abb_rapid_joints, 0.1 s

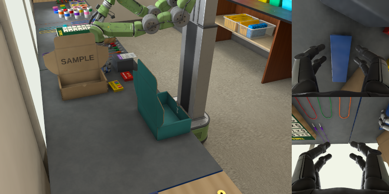R joints 0 -29 75 81 33 -105 -57, 575 -199 983, 64 0 -77, 0 100 -1, 50, tips 18 -33 147, 18 33 147, -18 33 146, -18 -33 146. L joints -15 19 46 28 37 -113 -15, 590 57 787, -1 0 -100, -39 92 0, 78, tips 18 47 147, 18 -47 147, -18 -47 147, -18 47 147. Torso joints 675. Base. Camera 851 1536 1534, -29 -78 -55, -94 35 0
T_ROB_R: MoveAbsJ [0.0,-28.8,74.9,80.6,32.9,-104.9,-57.3], vmax, fine, tool0;
T_ROB_R: g_MoveTo 50.0;
T_ROB_R: Set_thumb [18.4,-32.6,146.6];
T_ROB_R: Set_index [18.4,33.4,146.6];
T_ROB_R: Set_middle [-18.4,33.0,146.4];
T_ROB_R: Set_ring [-18.4,-32.6,146.0];
T_ROB_L: MoveAbsJ [-15.3,19.0,45.7,27.5,37.5,-113.1,-14.9], vmax, fine, tool0;
T_ROB_L: g_MoveTo 78.1;
T_ROB_L: Set_thumb [18.1,46.8,147.0];
T_ROB_L: Set_index [18.4,-47.3,146.9];
T_ROB_L: Set_middle [-18.4,-47.3,146.9];
T_ROB_L: Set_ring [-18.4,47.2,146.7];
Set_torso [675.2];
Set_base [0.0,0.0,0.0];

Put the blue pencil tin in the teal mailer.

T_ROB_R: g_MoveTo 50.2;
T_ROB_R: Set_thumb [18.4,-32.3,146.3];
T_ROB_R: Set_index [18.4,33.9,146.4];
T_ROB_R: Set_middle [-18.4,33.2,146.3];
T_ROB_R: Set_ring [-18.4,-32.2,146.0];
T_ROB_L: MoveAbsJ [-15.3,19.3,43.9,27.7,36.2,-110.7,-16.0], vmax, fine, tool0;
T_ROB_L: g_MoveTo 78.4;
T_ROB_L: Set_thumb [18.1,47.0,147.0];
T_ROB_L: Set_index [18.4,-47.6,146.9];
T_ROB_L: Set_middle [-18.4,-47.6,146.9];
T_ROB_L: Set_ring [-18.4,47.5,146.7];
Set_base [-0.1,0.2,0.0];
